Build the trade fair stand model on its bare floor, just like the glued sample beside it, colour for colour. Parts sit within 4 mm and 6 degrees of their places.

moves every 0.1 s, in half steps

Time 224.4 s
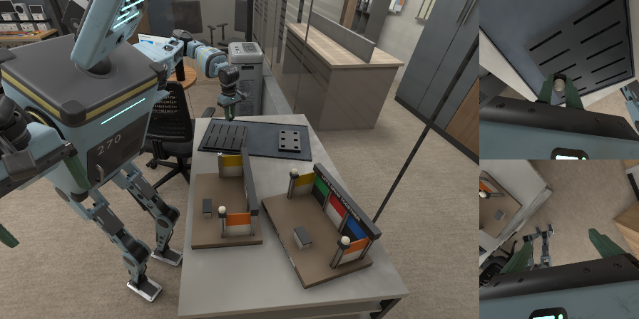C539 R428580309501600500458500409110e364561285 L491654511500600501423501436023e434580561

L492456404499520502500e561520488
L492460404500520500500
L492462404500520500500
L492464404499520502500
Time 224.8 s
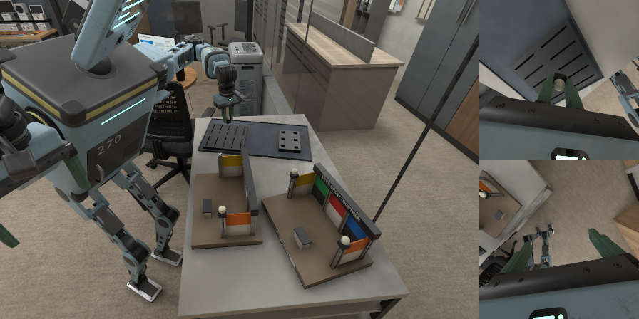C539 R428580309501600500458500409110e364561285 L489645490500600501414501449023e448584558

L492466404499520502500
L493466403500520500500
L492468402500520500500
L492470402500520500500
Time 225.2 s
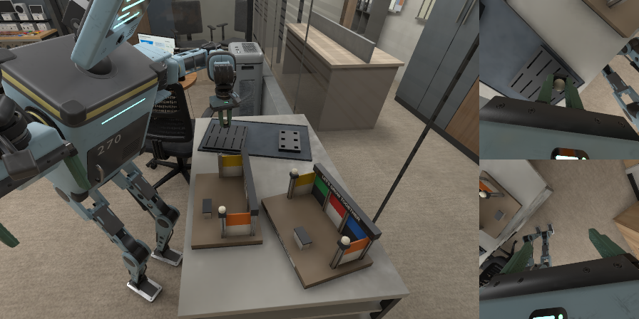C539 R428580309501600500458500409110e364561285 L487638469500600501408500462023e470588546

L493472400500520500500e599508410
L494472398500520500500e592500406
L493474400500520500500
L493478400500520500500
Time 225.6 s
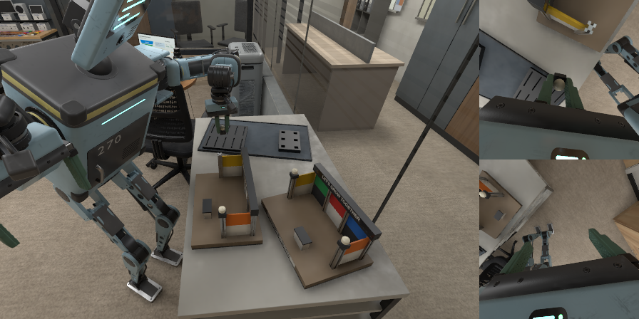C539 R428580309501600500458500409110e364561285 L486632447500600501403501476023e490589525

L492484402497520501500
L493490407497518501500
L495500420498516499500
L496508437500512500500
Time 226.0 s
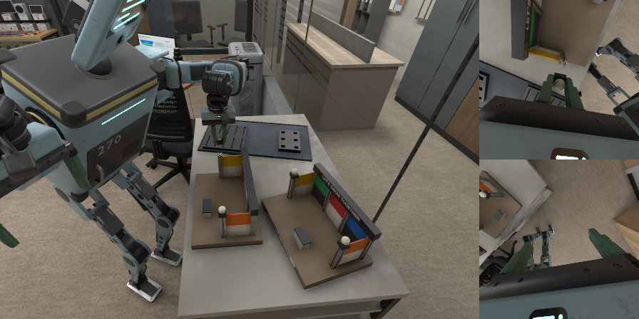C539 R428580309501600500458500409110e364561285 L484631428500600501401500489023e500590504

L498516461500508500500
L498518480
L500512493e501500498
hold
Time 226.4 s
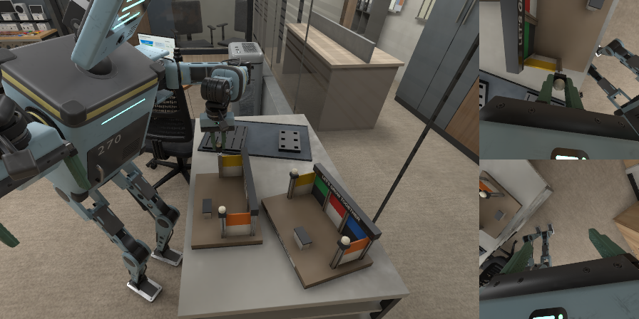C539 R428580309501600500458500409110e364561285 L484634424500600501400500491023e502591498

hold
hold
L499510502
L501518503
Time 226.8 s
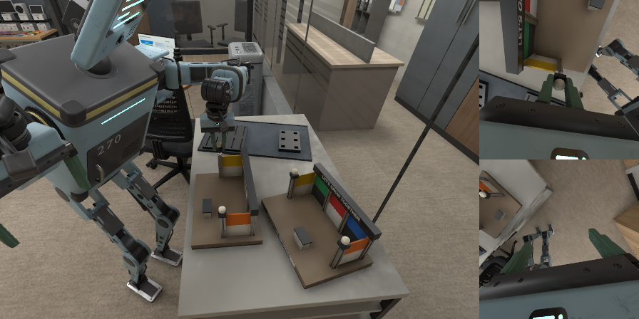C539 R428580309501600500458500409110e364561285 L484635424500600501400500491023e502591498

L502522501
L500518500
L500514500
L500510500
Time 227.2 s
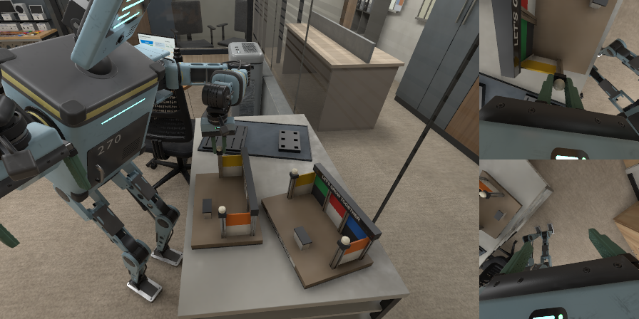C539 R428580309501600500458500409110e364561285 L484639424500600501400500491023e501594499

L500508500
L500510500
L500512500
L500512500
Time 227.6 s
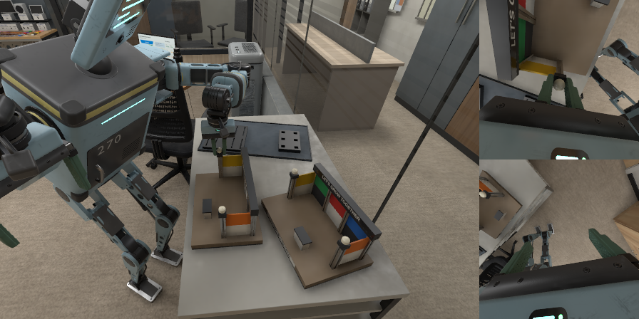C539 R428580309501600500458500409110e364561285 L484641424500600501400500491023e501595499

L500508500
hold
hold
L500502500500502500517
hold
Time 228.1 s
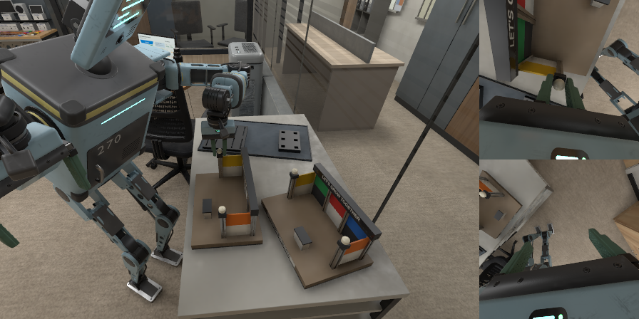C539 R428580309501600500458500409110e364561285 L484641424500600501400500492033e501595499

hold
hold
L500492500
L499476502
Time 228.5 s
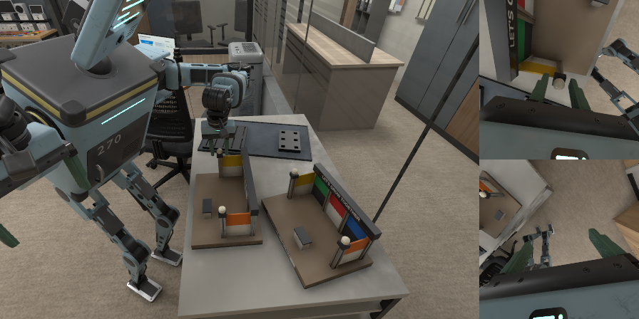C539 R428580309501600500458500409110e364561285 L484641424500600500400500492040e501595499

L493454500500500500540
L484432500500500500540
L472418500500500500540e506448487
L461414502500500500540e502422489
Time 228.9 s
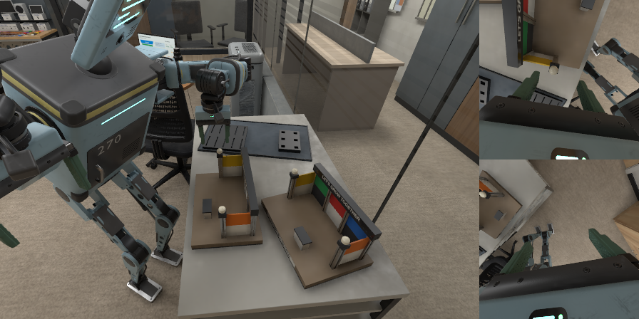C539 R428580309501600500458500409110e364561285 L480625424500600500400500492081e502588497

L454422503500500500536e500428488
L451438503
L458462503
L471486501
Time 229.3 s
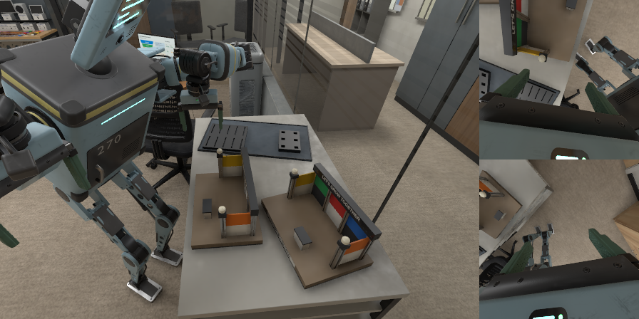C539 R428580309501600500458500409110e364561285 L470614425501600500400501492110e502576494

L484502500
hold
hold
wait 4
L499500502
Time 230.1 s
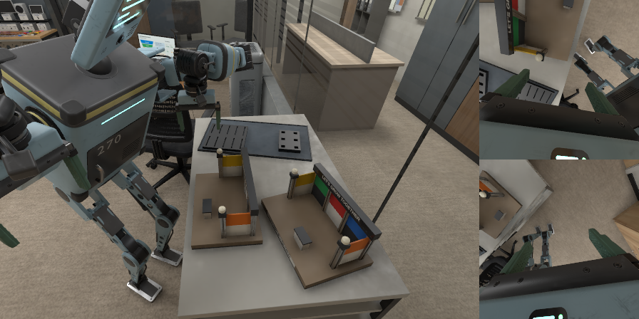C539 R428580309501600500458500409110e364561285 L469614425500600500400500492110e502576493

hold
L500500500
hold
hold
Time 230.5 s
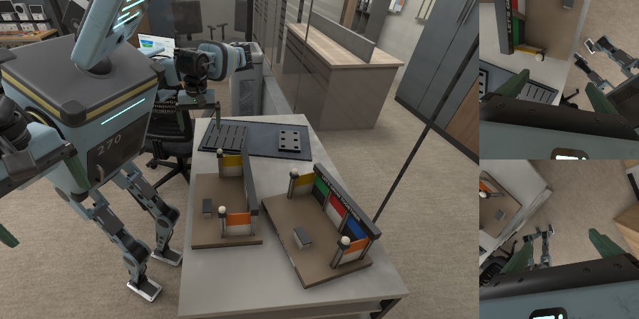C539 R428580309501600500458500409110e364561285 L469614425500600500400500492110e502576493

hold
hold
hold
hold
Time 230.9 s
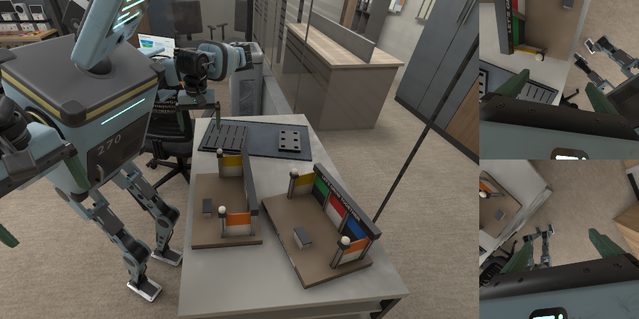C539 R428580309501600500458500409110e364561285 L469614425500600500400500492110e502576493

done
